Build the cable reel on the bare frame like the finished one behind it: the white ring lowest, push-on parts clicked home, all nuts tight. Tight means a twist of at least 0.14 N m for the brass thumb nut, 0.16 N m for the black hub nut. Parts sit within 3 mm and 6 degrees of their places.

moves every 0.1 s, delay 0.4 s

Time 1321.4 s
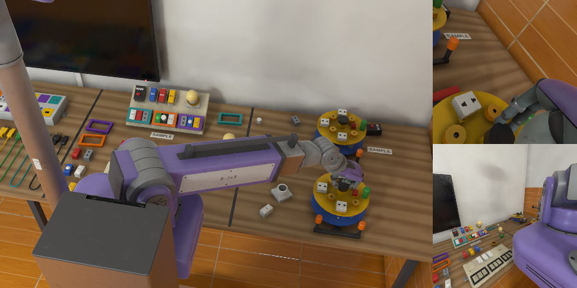C545 R599790494499600501598501522029t515525621i524568623m506569623r492528565l483531557e550733474

R499499499498567500500
R499499500499567501500
R499499500499567501500
R499499500499567501500
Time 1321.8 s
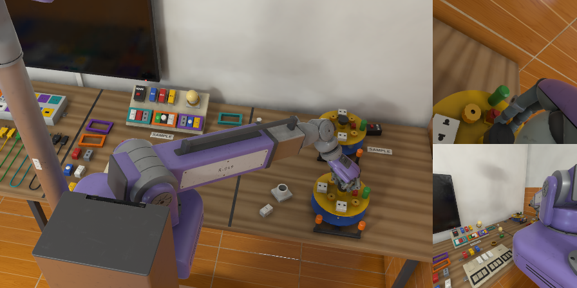C545 R599790493500600502578501438029t515525622i524568623m506569623r492528565l483531557e552733492

R499499499499566501500
R499499499500565501500
R499499499500546501500
R499499500500524501500
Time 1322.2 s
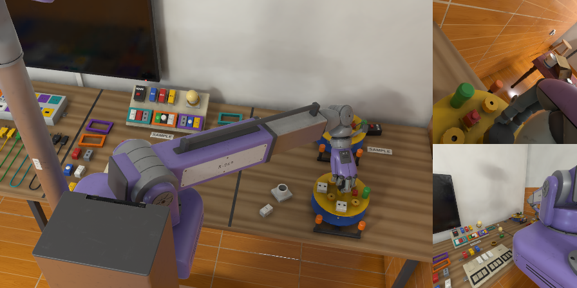C545 R599790493501600500502500400029t516525622i524568623m506569623r492528565l483531557e570734507

Rt501518494i498490497m500490496r500501498l501500500
Rt501514496i498492498m500492497
Rt501517495i498490498m500491497
Rt500510497i499494499m500495498
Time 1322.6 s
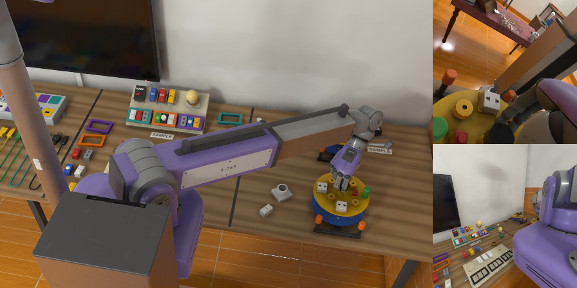C545 R599790493500600500435500424029t515525622i524568623m506569623r492528565l483531557e591735506

R499499500500497500500t500502500i500499500m500499500r500499500l500500501
R499499500500496500500t500499500i500501500m500501500
R499499500500495500500
R499499500500493499500i500501500m500501500
R499499500500490499500t499500500i500501500m500501500
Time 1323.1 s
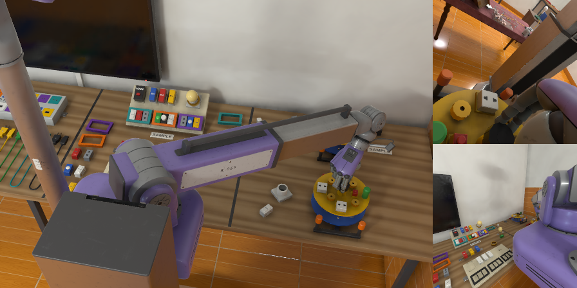C545 R599790493500600500433500426029t515524622i524568623m506569623r492529564l483531556e593735505

R499499500500480500500t499496500i500504500m500504500r500501500
R499500500500461500500t499495500i500505500m500506500r499501505l500500502
R499500499500444500500r499501506l500500509
R499499499500436499500t500499500i500503500r499502510l500500506
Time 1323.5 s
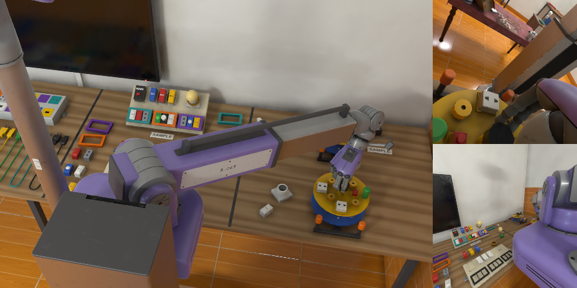C545 R599790493499600500438500422033t516522622i524570623m506570623r493528565l483531557e591735506

R499498499500434499500l499501509
R499498500500433499500i499501500r500502505
R499498500500433499500r500501503l500502506
R499499500500433499500l500501502
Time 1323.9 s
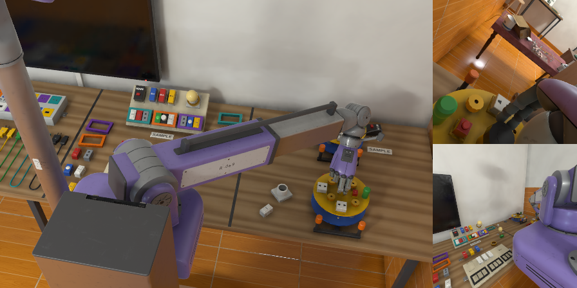C545 R599790493499600500477500403042t515518622i524575623m506576623r492529569l483531560e580735509

R499499499501434499500l500501502
R499499499501436499500
R500498499501438498500
R500498499501443498500
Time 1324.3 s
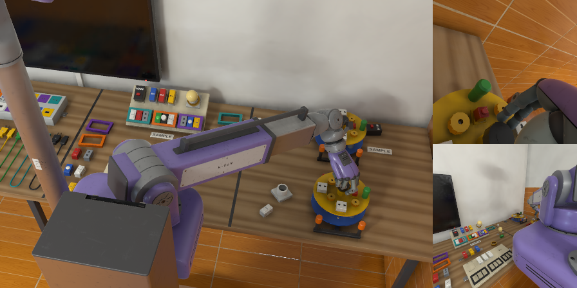C545 R599790493499600500560501420043t515518622i524576623m506577623r492531577l482532568e559734500

R500498499502447499500
R501499499502449499500
R501498499502448499500
R501498500501447500500
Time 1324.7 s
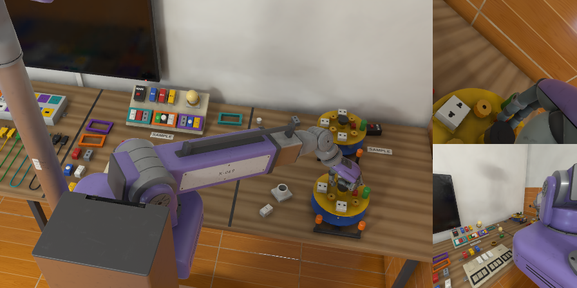C545 R598790494498600499600501492043t515518622i523576623m506577623r492531578l482532570e549733482

R501498500501442500500
R501499500501437500500
R501499500502434501500
R501498500501433501500
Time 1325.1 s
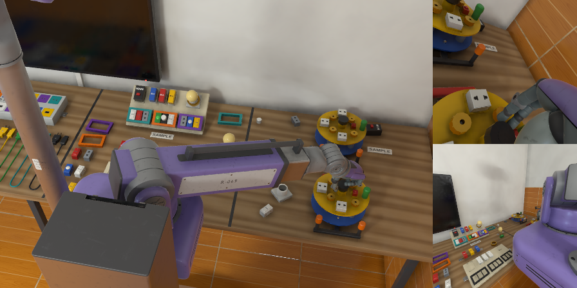C545 R598790493500600499587501550043t515518622i523576623m506577623r492531578l482532570e555733467

R501498500501433501500
R500499500501433501500
R500499500500433502500
R500499500499433501500
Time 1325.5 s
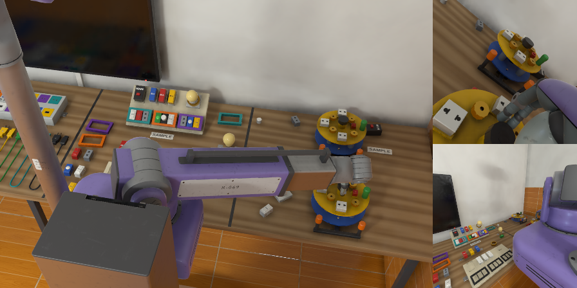C545 R598790493501600499517501599043t515518622i523576623m506577623r492531578l482532570e573734461

R501498500499434501500
R500498500499437501500
R500498501499457502500
hold
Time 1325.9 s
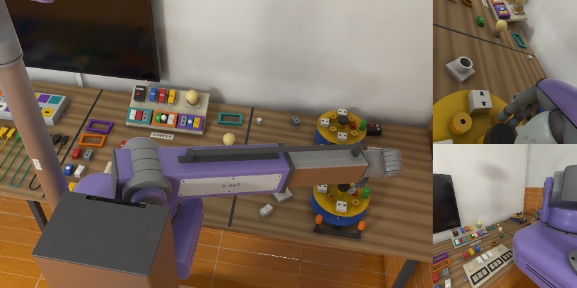C545 R598790493501600500435501576043t515518622i523576623m506577623r492531578l482532570e595735469

hold
R500499499500500500500
hold
hold
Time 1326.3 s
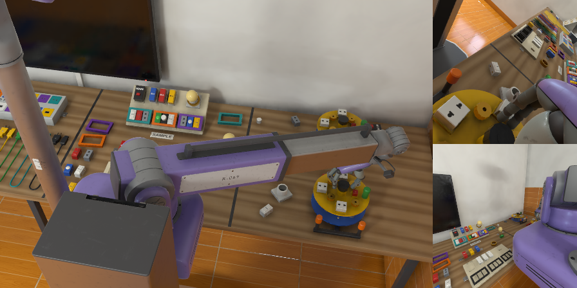C545 R599790493500600501400500508043t515518622i523576623m506577623r492531578l482532570e603735486

R499499500500501500500t500503500i500497500m500497500
R499500500500503500500t500505500i500495500m500495500
R499500500500503500500
R499499500500503500500t500504500i500495500m500495500
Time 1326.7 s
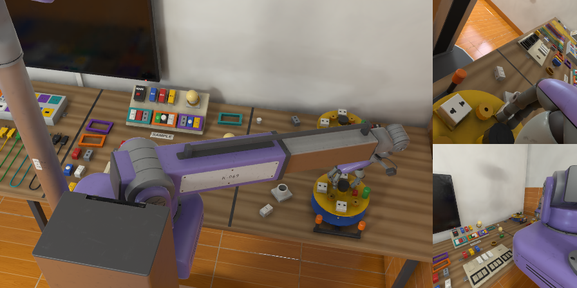C545 R599790493500600500400500505043t515518622i523576623m506577623r492531578l482532570e603735487

R499499500500503500500t500504500i500495500m500495500
R499499500500503500500t500499500i500495500m500495500
R500499500500505500500t500503499i500498499m500498499
R500499500500511500500t501513497i499494499m500495498r500499497l501499499
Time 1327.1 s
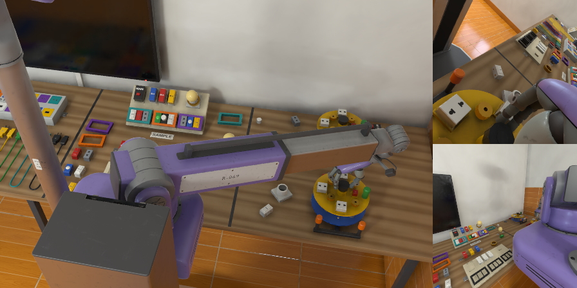C545 R599790493500600500400500508035t515522622i523572623m506572623r492531578l482532570e603735487

R500500499500530500500t502521494i499491498m500491497r500499496l501499496
R499500500500550500500t503522493i498488498m500488496r500499496l502499496
R499499500500563500500t503522493i498487498m500487496r500499496l502500496
R499499500500567500500i498487497r500499496l502500496
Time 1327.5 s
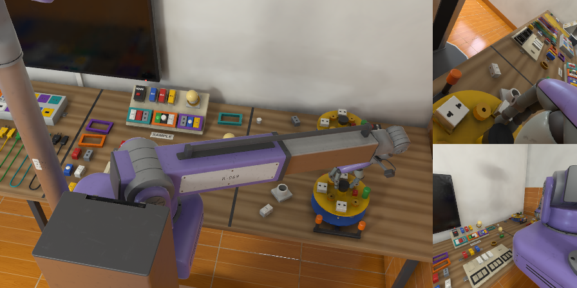C545 R599790493500600500401500513032t515523622i524570623m506570623r492531578l482532570e603735486

R499499500500567499500r500499496l501499496
R499499499501567499500m499488496r500499496l501499496
R499499499501567499500r500499496l500499496
R499499499500568499500i499489498r500499496
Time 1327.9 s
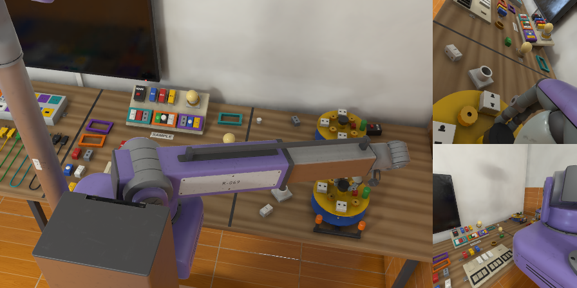C545 R599790493499600500429500570029t515525622i524569623m507569623r492530574l483531565e599735473

R499500499500568499500r500499496l500500498
R499500499500566499500
R499499499500561499500i498488497r500500497l500501499
R499499500500556499500
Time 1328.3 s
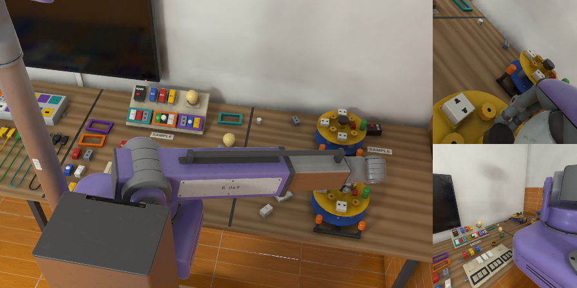C545 R599790494499600500508500600029t515525622i524569623m506569623r492529569l484530559e580734461

R499499500499552498500
R499499500499552499500r500501498
R499499500499552499500
R499500500499556500500
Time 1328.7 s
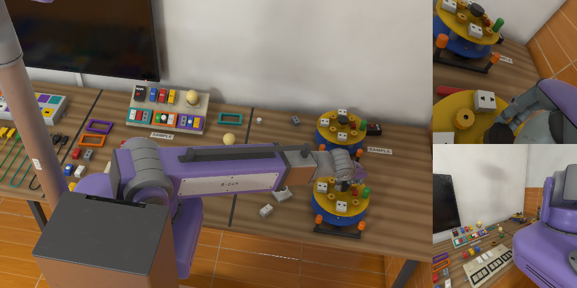C545 R599790493499600500580501560029t516526622i524569623m506569623r492528566l483531557e558733465

R499500500498562500500
R499499500498566500500
R499499500498568499500
R499499500499567500500
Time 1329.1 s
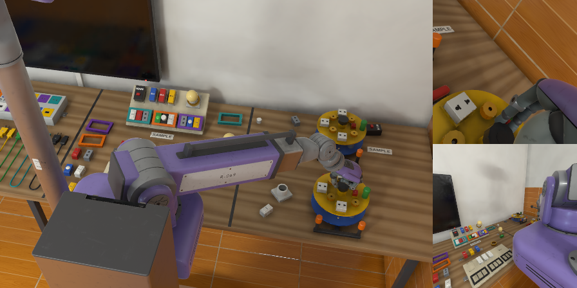C545 R599790493499600501600501497029t516526622i524569623m506569623r492529565l483531557e549733478

R499499500499567500500
R500499500499567501500
R499500500499567501500
R499499500499567502500
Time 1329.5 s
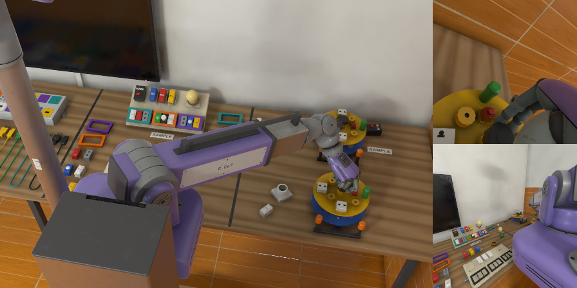C545 R599790493500600501563500422029t516526622i524569623m506569623r492529565l483531557e556734497

R499499500500566502500
R500499500500548502500
R499499500499523501500t500521493r499500498l501500500
R499499500
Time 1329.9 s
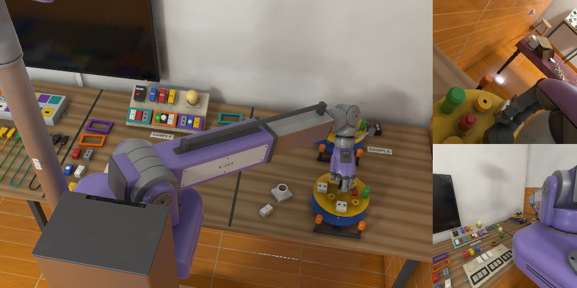C545 R599790493501600501481501402029t516525622i524569623m506569623r492529565l483531557e576735508

hold
hold
R499499500501498500500t500513497i499493499m500493498r500500499
R499499500501497500500t500502500i500499500m500499500r500500499l500500501
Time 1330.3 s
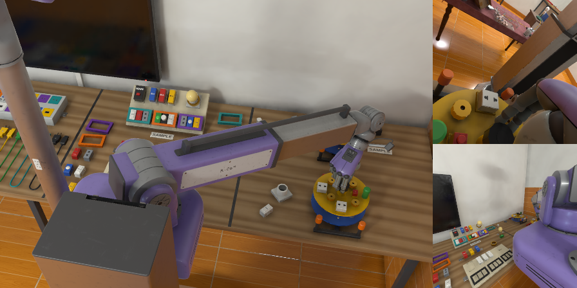C545 R599790493500600500434500425029t516525622i524569623m506569623r492529565l483531557e592735506

R499499500500496500500t500499500i500501500m500501500r500500501l500500501
R499499500500495500500r499500500l501500500
R499500500500491500500t500500499i500501500m500501500r500500499l501500500
R499499500500485500500t500499500i500501500m500501500r500500499
R499499500500467500500t499496500i500504500m500504500
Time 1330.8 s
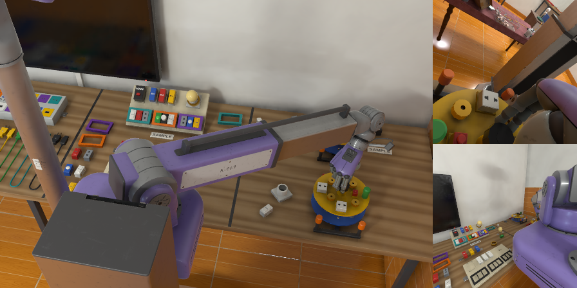C545 R599790493500600500434500425029t516525622i524569623m506569623r492529564l483531556e592735506

R500499499500449500500t499494500i500506500m500506500r500501504l499501504
R499499499500437500500t499496500i499504500r500501506l500500505
R499499500500434499500l500500510
R499499500500432499500t499500500r500500506l500500506
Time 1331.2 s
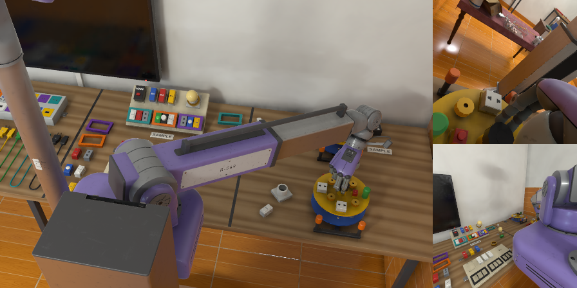C545 R599790493500600500441500419033t517523622i524571623m506571623r492528565l483531556e589735507

R499499500500433499500r499500505l500500506
R499499499500433499500i500501500r499501503l500500504
R499498499500434498500r499501503l500500504
R499498499501435498500r500501502l500501502
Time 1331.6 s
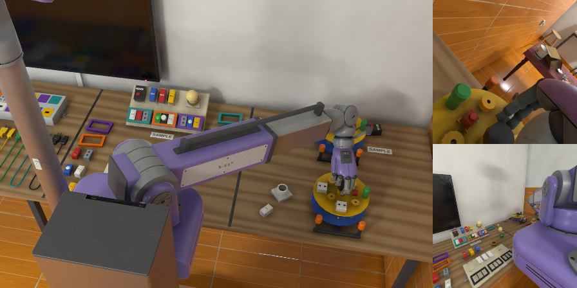C545 R599790493499600501503501400043t516518622i524576623m506576623r492529569l483531560e571735507

R499498499501438499500r500501502l500501502
R500499499501443499500l500501502
R500498499502446499500l500501502
R500498499502448499500
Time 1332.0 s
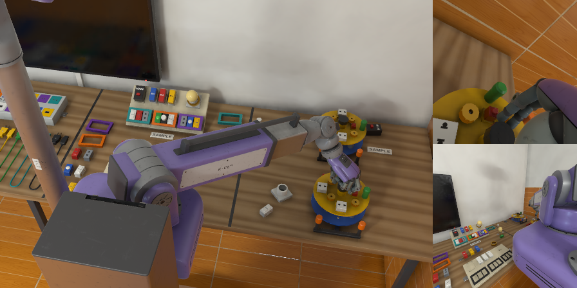C545 R599791493498600499585501448044t515518622i524576623m506577623r491530576l482531568e553734493

R501498499502448499500
R501499499501448499500
R501499500501444500500
R501499500501439501500
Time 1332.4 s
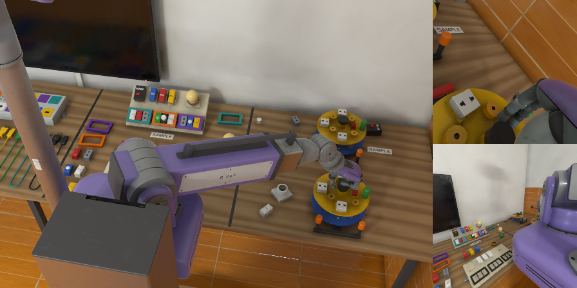C545 R598791493499600499598501522044t515518622i524577623m506577623r491531578l482532570e550733475

R501498500502435501500
R501498500502433501500
R501498500501433501500
R501499500501433501500
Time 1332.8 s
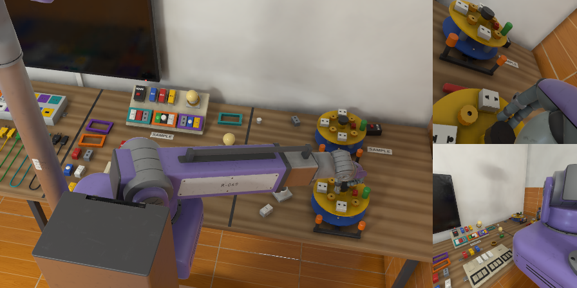C545 R598790493500600498568501573044t515518622i524577623m506577623r491531578l482532570e561734463

R500499500500434501500
R500498500500434501500
R500498501499433501500
R500498500499434502500
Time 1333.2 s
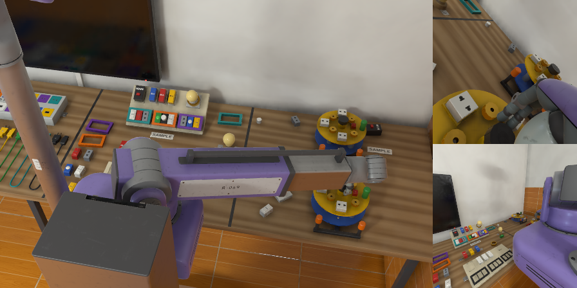C545 R598790493501600499479501598044t515518622i524577623m506577623r491531578l482532570e583734462

R500499501499450502500
R500498501499474501500
hold
hold
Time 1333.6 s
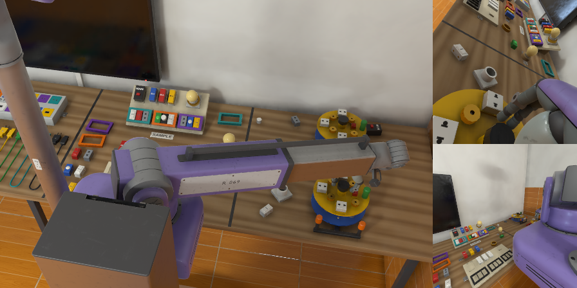C545 R599790493501600501412501548044t515518622i524577623m506577623r491531578l482532570e600735476

R499499499500500501500
hold
hold
R500500500500502500500t500503500i500498500m500497500
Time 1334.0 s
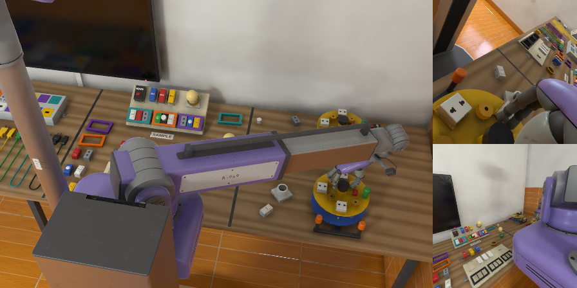C545 R599790493500600500400500505044t515518622i524577623m506577623r491531578l482532570e603735488

R500500500500503499500t500505500i500495500m500494500
R500500500500503499500t500505500
R499499500500503500500t500504500i500495500m500494500
R499499500500503500500t500504500i500495500m500494500
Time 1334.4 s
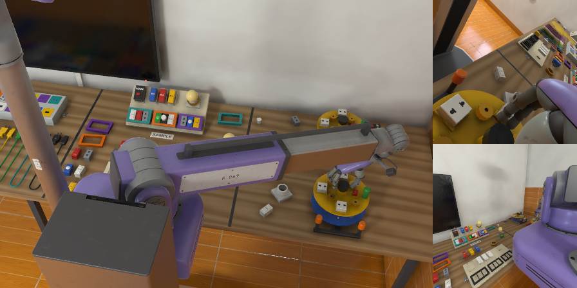C545 R599790493499600500400499505044t515518622i524577623m506577623r491531578l482532570e604735487

R499499500500503500500t500504500i500495500m500499499
R499499500500505500500t500504499i500498500m500496499
R500499500500511500500t501513496i499494499m500492497r500499496l501500498
R500499499500530500500t502521493i499490498m500488496l502499496
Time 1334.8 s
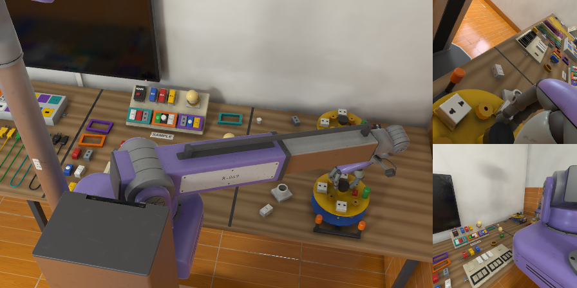C545 R599790493500600500400500508035t515522622i524572623m506572623r491531578l482532570e603735487

R499499499500550500500t503522492i498489497m500487495r500499496
R499499499500563500500t504523492i498487497m500486495r500499496l502500496
R499499499500566500500t505522493r500499496l502500496
R499499499501567499500r500499496l501499496
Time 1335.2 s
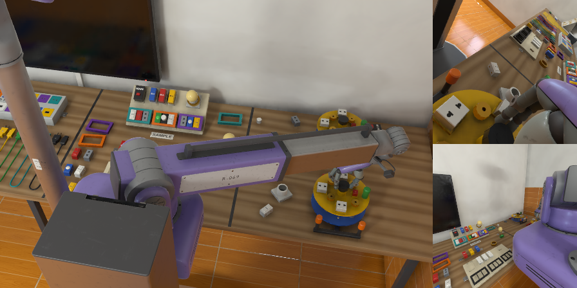C545 R599790493500600500401500516031t514524622i524570623m506570623r491531578l482532570e603735485

R499499499501568499500m499487496r500499496l501499496
R499499499500568499500t506523493r500499496l500499496
R498499499500567500500t506523492r500499496
R498499499500567499500r500499496l500500498
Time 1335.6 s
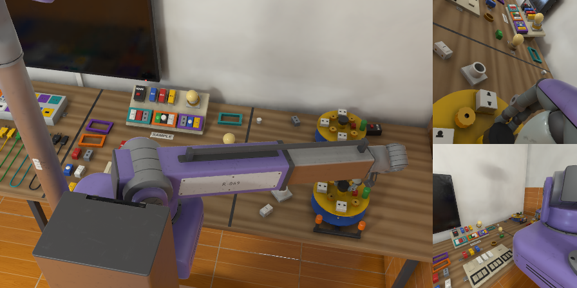C545 R599790494499600499437500577029t513525622i524569623m507569623r492530573l483531564e596735469

R498499499500567499500r500500496l500501498
R498499500500562498500
R498499500500554498500
R498499500500551499500r500500497
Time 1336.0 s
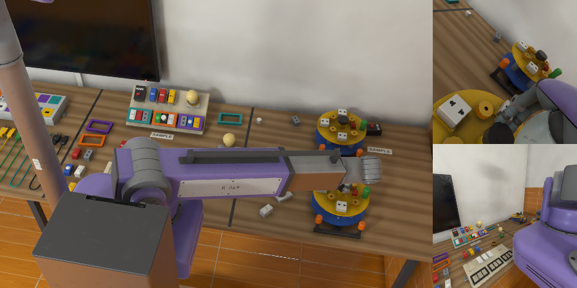C545 R599790493499600499519501598028t514525622i524569623m506569623r492529569l483530559e574734461

R498499501499550499500
R499499501499551499500
R499499501499555499500
R499499501499561500500
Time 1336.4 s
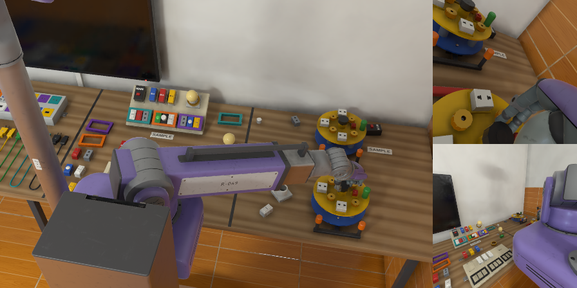C545 R599790493499600500580501560028t515526622i524570623m506569623r492528566l483531557e555734467

R500499501499565500500
R500499501499567500500
R500499501499568500500
R500499501498568500500
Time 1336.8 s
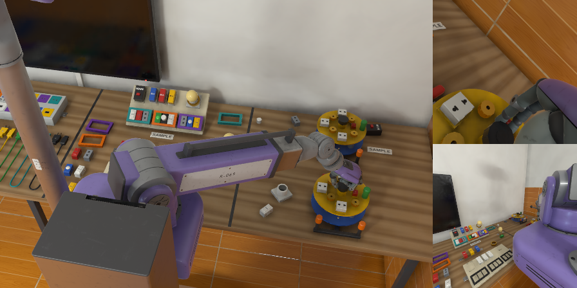C545 R599790493499600501600501498028t515526622i524570623m506568623r492528564l483531557e549734481

R500499501499568501500
R500499500499567501500
R501499500500567501500
R501499500499566501500
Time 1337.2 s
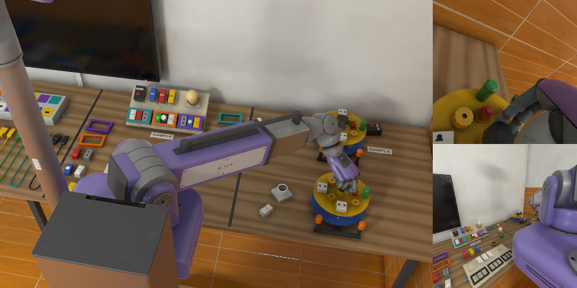C545 R598791493500600501557501418028t516526622i524570623m506568623r492528564l483531557e559734500

R501499500499549502500
R500499499500526502500
R500499499
hold
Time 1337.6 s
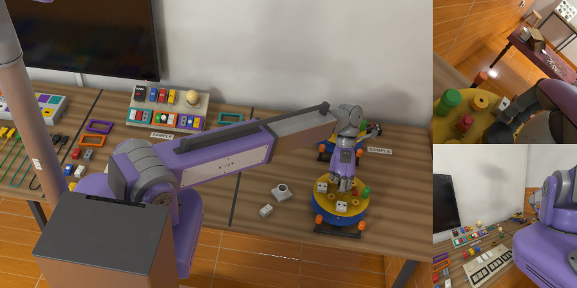C545 R598791493501600501472501404028t516525622i524569623m506568623r492528564l483531557e581735509

hold
R500499499500498500500t502515496i499491499m500492498
R500499499500497500500t500504500i500498500m500498500r500500499
R500499499500496500500t500499500i500501500m500501500r500500501
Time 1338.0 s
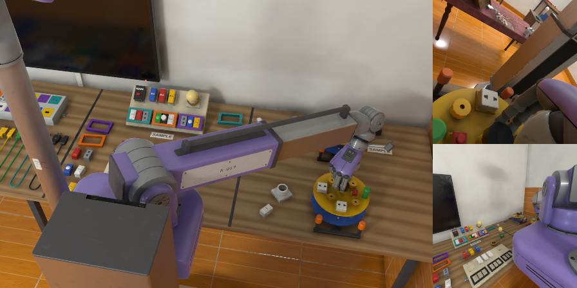C545 R598791494500600500434500425028t515525622i524569623m506568623r492528564l483531557e592735505

R500499499500494500500r499500500
R500499500500491500500t500500499i500501499m500501499r500500499
R500499500500485500500t501500500i500501500m500501500r500500499
R499499500500467499500t500497500i500504500m500503500
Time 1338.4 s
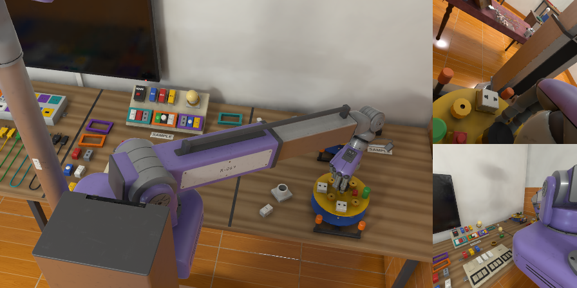C545 R599790494499600500435500424030t515524622i524570623m506568623r492528564l483531557e592735506

R499500500500449499500t500494500i500507500m501507499r500500503l500500505
R499499500500437499500t500496500i500505500m501507499
R499499500499434499500i500502500m501504500r499502508l500501510
R499498500500433499500r499501506l500500505
